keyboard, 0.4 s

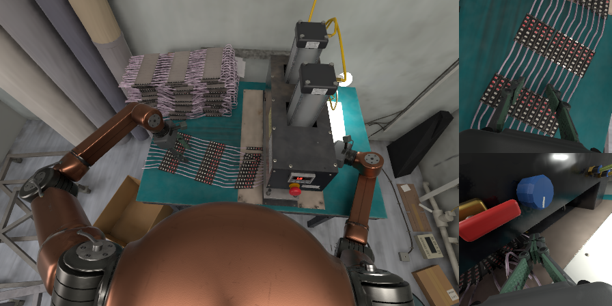R 332 861 497, -74 36 56, 60 0 80, 0. L -194 869 450, 31 95 -1, -7 1 -100, 57. Camera 1693, 0 89 46, 100 0 0

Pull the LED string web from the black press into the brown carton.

R> r1 s4 L> x1
